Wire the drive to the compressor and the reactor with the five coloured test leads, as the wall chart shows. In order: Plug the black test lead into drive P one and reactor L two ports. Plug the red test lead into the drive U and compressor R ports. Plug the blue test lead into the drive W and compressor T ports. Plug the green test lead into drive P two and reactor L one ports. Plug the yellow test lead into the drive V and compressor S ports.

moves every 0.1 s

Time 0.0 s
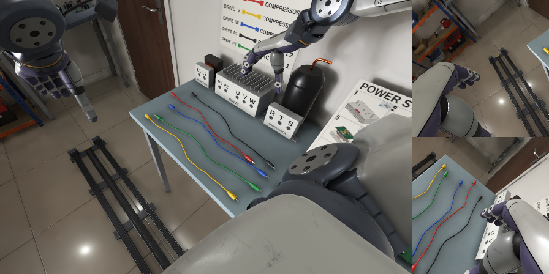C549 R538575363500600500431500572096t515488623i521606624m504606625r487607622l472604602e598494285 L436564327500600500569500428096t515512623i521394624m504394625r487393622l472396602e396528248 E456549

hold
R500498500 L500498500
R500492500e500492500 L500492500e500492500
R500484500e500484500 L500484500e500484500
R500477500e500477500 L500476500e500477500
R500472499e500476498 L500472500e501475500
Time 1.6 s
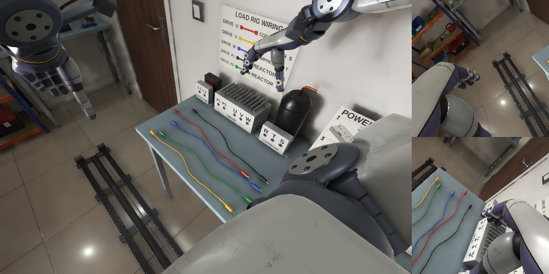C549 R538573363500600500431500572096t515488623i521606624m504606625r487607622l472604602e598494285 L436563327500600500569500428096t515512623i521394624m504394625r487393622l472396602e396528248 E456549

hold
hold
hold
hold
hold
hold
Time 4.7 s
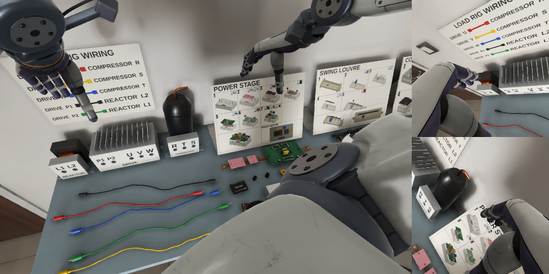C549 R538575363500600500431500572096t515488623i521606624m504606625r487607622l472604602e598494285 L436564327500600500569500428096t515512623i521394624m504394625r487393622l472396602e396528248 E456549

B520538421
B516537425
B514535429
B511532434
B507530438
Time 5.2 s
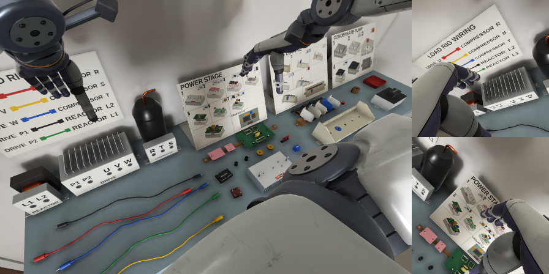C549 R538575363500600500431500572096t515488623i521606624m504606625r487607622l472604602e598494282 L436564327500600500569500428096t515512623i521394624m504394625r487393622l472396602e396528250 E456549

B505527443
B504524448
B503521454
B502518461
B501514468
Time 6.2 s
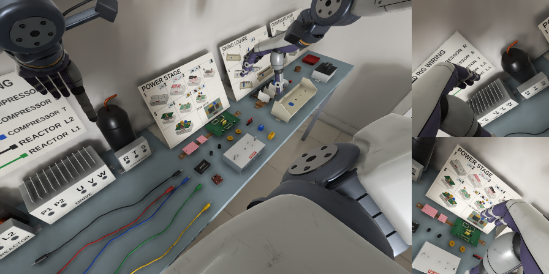C549 R538575363500600500431500572096t515488623i521606624m504606625r487607622l472604602e598494285 L436564327500600500569500428096t515512623i521394624m504394625r487393622l472396602e396528249 E456549

hold
hold
hold
E501500
E516501
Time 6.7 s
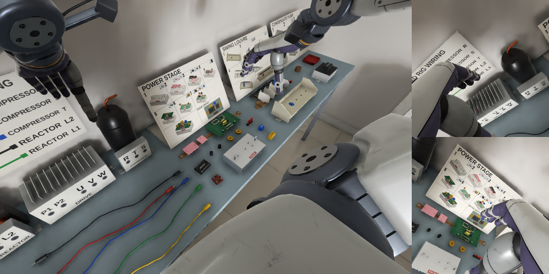C549 R538575363500600500431500572096t515488623i521606624m504606625r487607622l472604602e598494285 L436564327500600500569500428096t515512623i521394624m504394625r487393622l472396602e396528248 E456549

E544503
E578505
E607507
E623508
E621508
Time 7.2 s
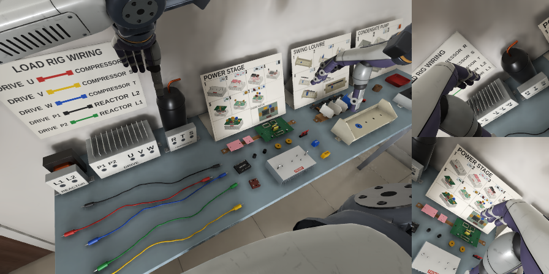C550 R579574345500600500458500591096t515488623i521606624m504606625r487607622l472604602e611493251 L470563342500600500542500409096t515512623i521394624m504394625r487393622l472396602e408528281 E475550

E602507
E567505
hold
hold
hold
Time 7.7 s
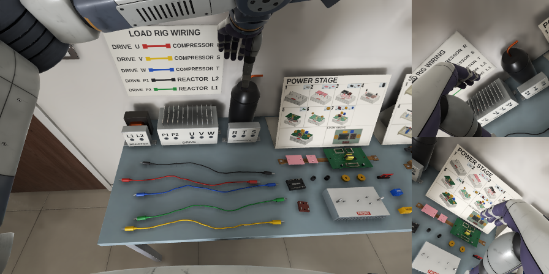C552 R620574302500600500499500600096t515488623i521606624m504606625r487607622l472604602e611493204 L520563345500600500501500400096t515512623i521394624m504394625r487393622l472396602e438527315 E499552

hold
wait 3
Li499500500m500504500
Li498500500m500524497r500516501l500505502
Li496500500m501551480r500544493l502529507
Li495500500m502556456r502563465l506558492
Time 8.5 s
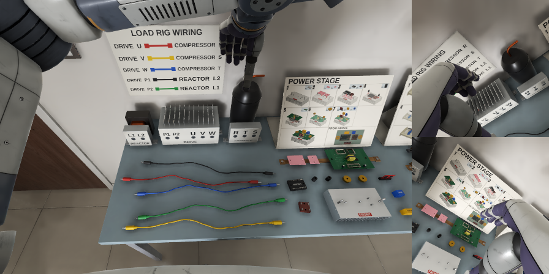C552 R621574301500600500500500600096t515488623i521606624m504606625r487607622l472604602e611493203 L521563345500600500500500400084t515512623i518395624m505432615r487423620l473413608e439527315 E500552

Lm502536456r503549448l507559464
Lm501513472r502521456l505535455
Lm501503491r501504479l501508466
Lm500501495l500500486
Lr500500498l501500495
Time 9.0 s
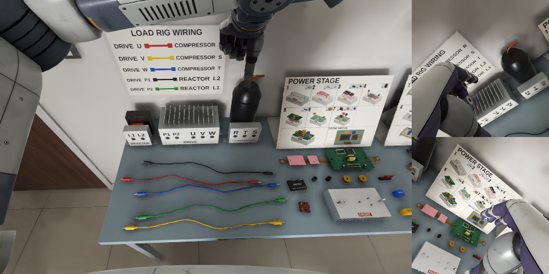C552 R621574301500600500500500600096t515488623i521606624m504606625r487607622l472604602e611493203 L521563345500600500500500400071t515512623i515396624m506457578r490460570l478461563e439527315 E500552

Ri499500500m500496500 Lr500500496l501500497
Ri497500500m500476497r500484501l500495502 Lr500500498
Ri496500500m501449480r500456492l502471507 Lr500500498l500500499
Ri495500500m502444456r502437465l506442492 Lr500500499
Rm502464456r503451448l507441464
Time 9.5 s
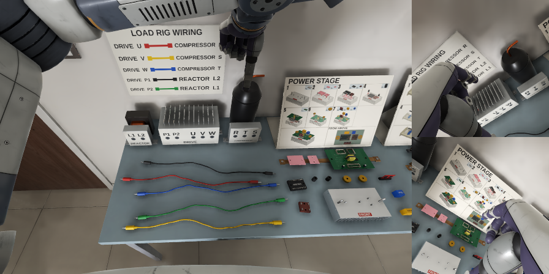C552 R621574301500600500500500600075t515488623i516605624m505549595r488551603l475560605e611493203 L521563345500600500500500400071t515512623i515396624m506456575r490460567l479461560e439527315 E500552

Rm501486472r503477456l505465455 Lr500500499
Rl501491468
Rm500499495r500500495l500500488
Rr500500496l501500494
hold
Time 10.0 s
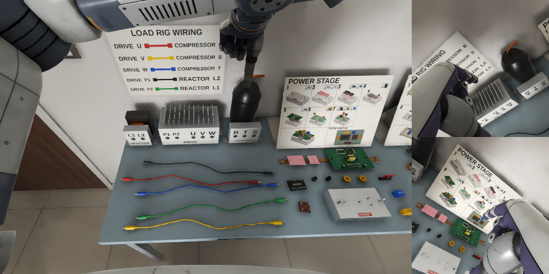C552 R621574301500600500500500600072t515488623i515605624m506544575r490540568l479538562e611493203 L521563345500600500500500400071t515512623i515396624m506456575r490460566l479461560e439527315 E500552

Rr500500498l500501497
Rr500500499
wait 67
L500501500
L500505501501502501500e500507502
L499513502502505503500e500515504
L498522504504508506500e499525506
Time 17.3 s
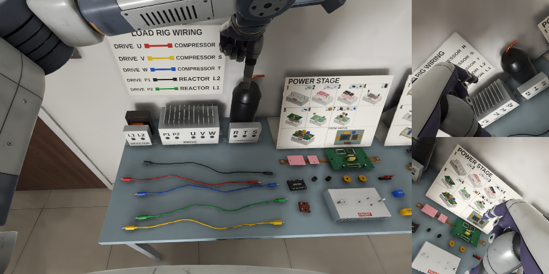C552 R621574301500600500500500600072t515488623i515605624m506544575r490540566l479539560e611493203 L521564345499600501499501400071t515512623i515396624m506456575r490460566l479461560e438530316 E500552

L498529504505511507500e499535507
L498534504507514508500e499545507
L498538502508515509500e498554506
Re500499500 L498539499509515510500e499557502
L498539496510515510500e500561498
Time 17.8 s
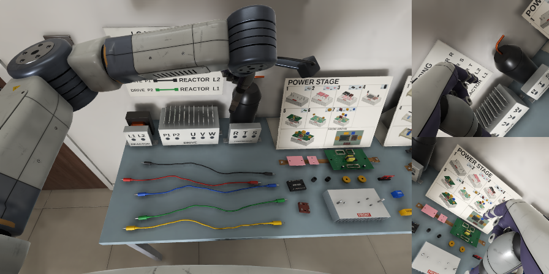C552 R621574301500600500500500600072t515488623i515605624m506544575r490540566l479539560e611493203 L520582347486598514475510404071t515512623i515396624m506456575r490460566l479461560e438552319 E500552

L497536494510514509500e498562494
L496530493510511508500e498556491
L494527492509509507500e497552488
L494522491508507506500e498548486
L494516492507505505500e498540486
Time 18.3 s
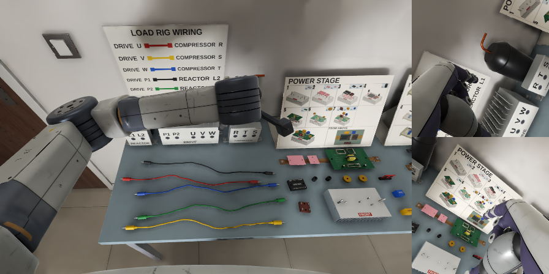C552 R621573301500600500500500600072t515488623i515605624m506544575r490540566l479539560e611493203 L517595344478592533455520413071t515512623i515396624m506456575r490460566l479461560e437578314 E500552

L495512494506503504500e499530488
L496508496e499519492
L498504498502501501500e499509496
Le499502499
L500500500
